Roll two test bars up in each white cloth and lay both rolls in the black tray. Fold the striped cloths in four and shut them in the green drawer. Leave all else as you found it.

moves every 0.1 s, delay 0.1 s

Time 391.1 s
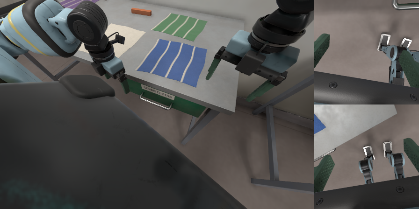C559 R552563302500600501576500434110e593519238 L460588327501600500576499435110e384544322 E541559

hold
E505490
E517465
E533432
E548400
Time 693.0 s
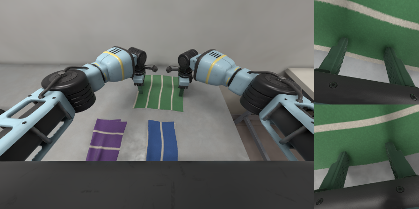C555 R536628364500600500509500600058e578561301 L477629370500600500491500400058e441558303 E500555

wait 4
R500504500499500500500
hold
hold
R500505500500500500490 L500504500499500500490
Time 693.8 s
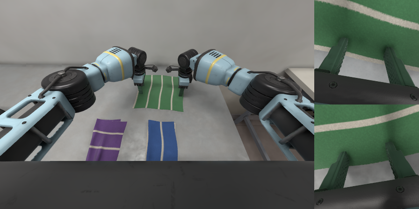C555 R536628364500600500509500600058e578561301 L477629370500600500491500400058e441558303 E500555

R500505500499500500490 L500504500499500500490
R501504500
L500505500500500500503
R501505500500500500494 L500505499500500500494
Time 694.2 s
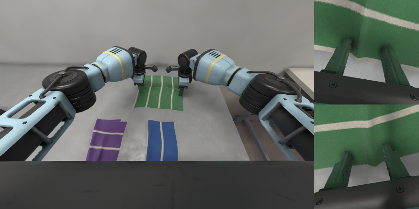C555 R536628364500600500509500600048e577561301 L477629370500600500491500400051e442558303 E500555

L500504499499500500490
hold
R501504500
R501504500499500500492 L499505500500500500494
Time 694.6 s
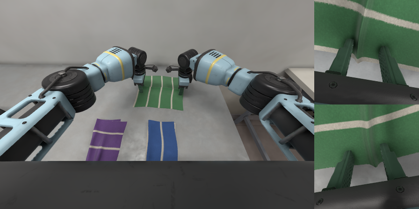C555 R536628365500600500509500600042e578561301 L477629370500600500491500400041e442558303 E500555

hold
hold
R500505499
R500505499500500500492 L499504500499500500492
hold
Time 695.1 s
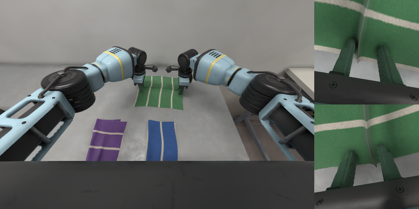C555 R536628365500600500509500600034e577561301 L477629370500600501491501400035e441558303 E500555

R501504500499500500500 L500505500
hold
R501505500499500500493 L499505500500500500493
hold
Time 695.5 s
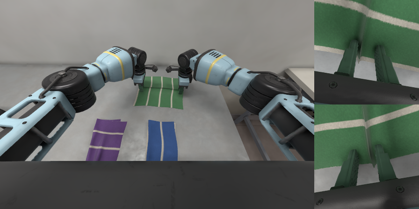C555 R536628364500600500509500600027e578561301 L477629370500600500491500400027e442559303 E500555

hold
hold
R501505500500500500492 L499504500499500500490
L499504500499500500490
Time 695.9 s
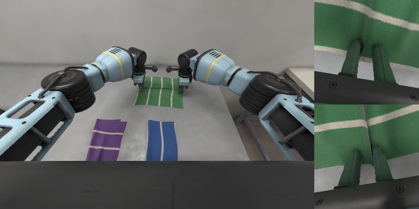C555 R536628365500600500509500600014e577561301 L477629370500600501491501400014e441559303 E500555

R501505499 L499505500500500500503
hold
R501505500499500500494 L499505500499500500493
hold
